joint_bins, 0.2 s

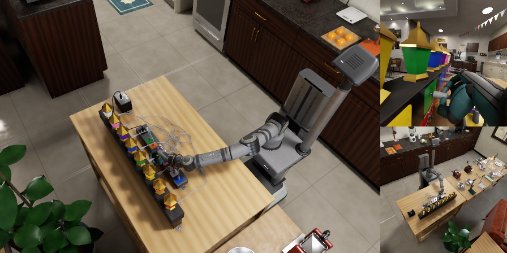R joints -16 75 -55 54 -27 30 140, 722 -224 93, 70 -31 -64, -12 -94 32, 1, tips 10 30 89, 15 49 92, 5 38 53. Torso joints 491. Base. Camera 1064 494 1444, -38 -47 -80, -82 57 5

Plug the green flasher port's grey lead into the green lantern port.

132 130 130 121 129 131 126 0 128 128 128 128 128 128 128 128 128 128 128 128 128
